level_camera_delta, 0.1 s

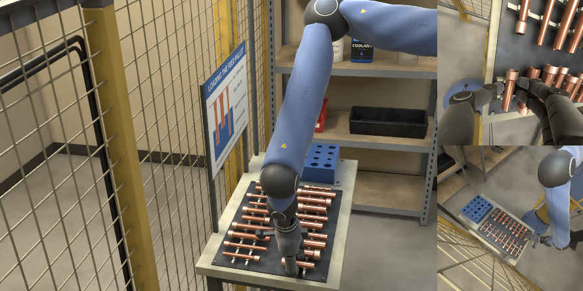R 147 945 1105, 16 94 31, 17 -33 93, 23, tips 0 -23 177, 15 22 178, -15 22 178. Base. Camera 976, -3 46 89, 100 7 0

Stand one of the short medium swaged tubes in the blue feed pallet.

R500500500500500500491t500505500i500496500m500496500 B500500500
